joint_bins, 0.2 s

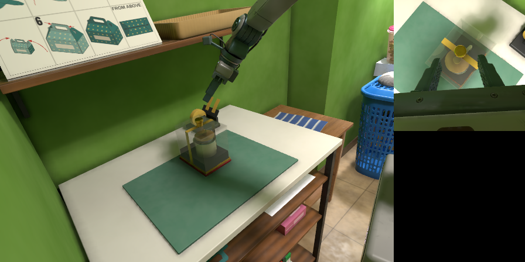R joints 3 23 -9 103 48 35 105, 657 -21 272, 51 28 -81, 49 -87 1, 56. Torso joints 520. Camera 188 565 543, 60 -65 -47, -77 -62 -14

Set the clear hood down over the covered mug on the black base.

done
